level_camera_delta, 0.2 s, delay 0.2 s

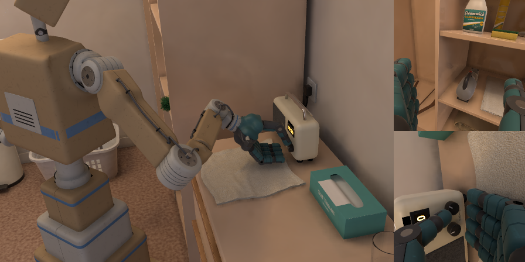R 227 803 1300, 83 56 0, -56 83 -1, 25, tips 0 -27 180, 43 23 183, 14 23 183, -14 23 183, -43 23 183. L -453 916 1927, 86 7 51, 51 -13 -85, 156, tips 0 97 180, 43 -93 183, 14 -93 183, -14 -93 183, -43 -93 183. Camera 1665, -4 48 87, 100 8 0

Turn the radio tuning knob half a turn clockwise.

R502500489500500501499t500501500i500500500m500500500r500500500l500500500 L500500500500500500500
